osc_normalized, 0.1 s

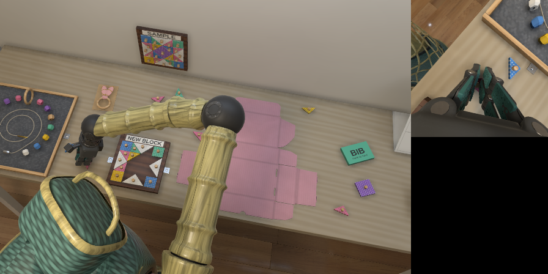R 370 374 840, -26 27 -93, 73 68 0, 10. Base. Camera 22 -312 2251, 42 22 -88, 51 -86 3

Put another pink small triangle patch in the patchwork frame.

[0.044, -0.059, 0.102, 0.002, 0.000, -0.042, 0.88, 0.000, 0.000, 0.000]
